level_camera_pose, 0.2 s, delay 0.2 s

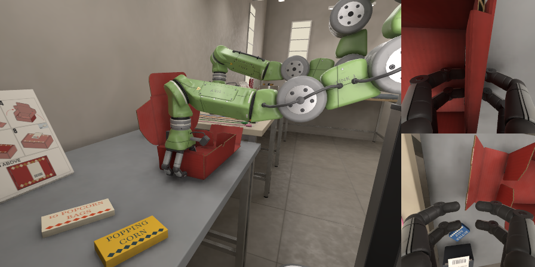R 72 171 972, -6 98 -16, -34 -17 -93, 23, tips 18 -20 130, 18 19 130, -18 20 130, -18 -20 130. L -53 298 630, 1 100 0, -47 1 -88, 4, tips 19 10 127, 18 -10 126, -18 -10 127, -18 10 127. Base. Camera 300, 1 25 97, 100 -2 0
R518543493494598484466483407023t500500500i500500500m500500500r500500500 L487575407501600500453501412004t500500500i500500500m500500500r500500500 B500500500

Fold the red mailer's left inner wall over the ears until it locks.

R515543481496599489468488406023t500500499 L489574405500600500464500407000t500491493i500516489m500519486r500481487
